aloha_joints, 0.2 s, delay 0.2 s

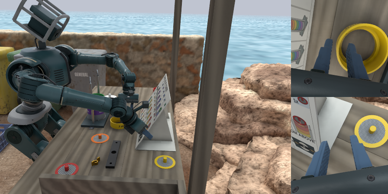R joints 107 57 -124 77 -52 37 -36, 618 -343 116, 51 39 -76, 60 -80 -1, 36. L joints 89 7 -98 72 -81 69 -26, 501 -71 69, -1 -26 -97, -100 -1 1, 25. Torso joints 300. Base. Camera 645 -1167 613, -4 93 -37, 100 5 2
[1.559, 0.117, -1.705, 1.258, -1.415, 1.202, -0.451, 0.22, 1.868, 0.996, -2.171, 1.345, -0.915, 0.650, -0.625, 0.32, 0.300, 0.000, 0.000, 0.000]

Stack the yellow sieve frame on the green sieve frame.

[1.560, 0.117, -1.705, 1.260, -1.415, 1.202, -0.450, 0.22, 1.719, 0.772, -2.202, 0.996, -0.909, 0.503, -0.371, 0.32, 0.301, 0.000, 0.000, 0.000]
